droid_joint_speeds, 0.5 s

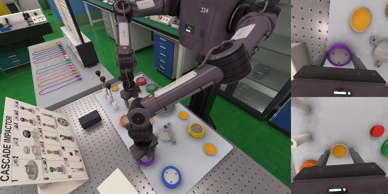R joints 93 18 -123 84 -58 6 53, 498 -94 30, 0 0 -100, -97 -25 0, 68. L joints 87 18 -123 50 -61 19 42, 617 224 30, 0 0 -100, -100 -9 0, 77. Torso joints 760. Base. Camera 728 465 652, -36 -62 -70, -82 56 -7

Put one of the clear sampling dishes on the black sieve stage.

[0.00, 0.00, 0.00, 0.01, 0.00, -0.02, 0.01, 0.60, 0.00, 0.00, 0.00, 0.00, 0.00, 0.00, 0.00, 0.39, 0.000, 0.000, 0.000, 0.000]
